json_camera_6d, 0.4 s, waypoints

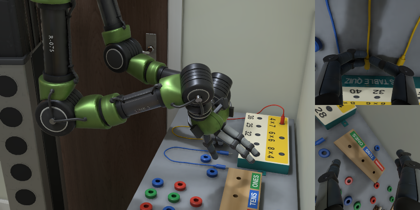R 191 128 1038, 61 75 26, 50 -11 -86, 126, tips 0 -75 146, 12 74 147, -12 74 147. L 207 124 1353, 3 90 43, 33 -41 85, 5, tips 0 11 128, 12 -9 130, -12 -11 130. Base. Camera 713, 0 -90 -44
{"right": {"position": [0.191, 0.128, 1.038], "rotation": [0.615, -0.656, 0.437, 0.499, -0.106, -0.860], "gripper": 0.126, "thumb": [0.000, -0.075, 0.146], "index": [0.012, 0.074, 0.147], "middle": [-0.012, 0.074, 0.147]}, "left": {"position": [0.207, 0.124, 1.353], "rotation": [-0.943, -0.118, 0.312, 0.332, -0.412, 0.849], "gripper": 0.005, "thumb": [0.000, 0.011, 0.128], "index": [0.012, -0.009, 0.130], "middle": [-0.012, -0.011, 0.130]}, "base": [0.000, 0.000, 0.000]}

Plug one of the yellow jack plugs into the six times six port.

{"right": {"position": [0.191, 0.128, 1.038], "rotation": [0.615, -0.656, 0.437, 0.498, -0.107, -0.860], "gripper": 0.126, "thumb": [0.000, -0.075, 0.146], "index": [0.012, 0.074, 0.147], "middle": [-0.012, 0.074, 0.147]}, "left": {"position": [0.199, 0.054, 1.318], "rotation": [-0.896, 0.100, 0.432, 0.364, -0.391, 0.845], "gripper": 0.000, "thumb": [0.000, 0.003, 0.123], "index": [0.012, -0.002, 0.126], "middle": [-0.012, -0.004, 0.126]}, "base": [0.000, 0.000, -0.001]}
